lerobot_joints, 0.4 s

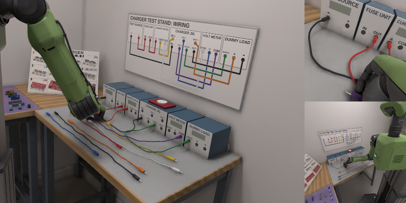R joints -9 29 98 -62 76, 444 -379 -2, 21 16 -96, 51 -86 -3, 5, tips 17 33 106, 18 62 108, 7 43 74, -10 40 66. Torso joints 824. Base. Camera -843 -336 536, 92 -25 -31, -22 -97 11
{"j1.pos": -8.7, "j2.pos": 28.8, "j3.pos": 98.2, "j4.pos": -62.2, "j5.pos": 76.4, "grip.pos": 5, "thumb_x.pos": 17.4, "thumb_y.pos": 32.7, "thumb_z.pos": 106.5, "index_x.pos": 17.9, "index_y.pos": 61.6, "index_z.pos": 108.0, "middle_x.pos": 6.6, "middle_y.pos": 43.4, "middle_z.pos": 73.6, "ring_x.pos": -9.8, "ring_y.pos": 40.2, "ring_z.pos": 66.1, "t1.pos": 823.9, "forward.pos": 0.0, "left.pos": 0.0, "turn_left.pos": 0.0}

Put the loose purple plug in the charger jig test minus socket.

{"j1.pos": -8.6, "j2.pos": 28.7, "j3.pos": 98.1, "j4.pos": -62.2, "j5.pos": 76.4, "grip.pos": 0, "thumb_x.pos": 17.3, "thumb_y.pos": 34.8, "thumb_z.pos": 106.5, "index_x.pos": 19.0, "index_y.pos": 55.3, "index_z.pos": 108.0, "middle_x.pos": 6.6, "middle_y.pos": 43.5, "middle_z.pos": 73.7, "ring_x.pos": -9.8, "ring_y.pos": 40.3, "ring_z.pos": 65.6, "t1.pos": 823.9, "forward.pos": -0.1, "left.pos": 0.0, "turn_left.pos": 0.0}
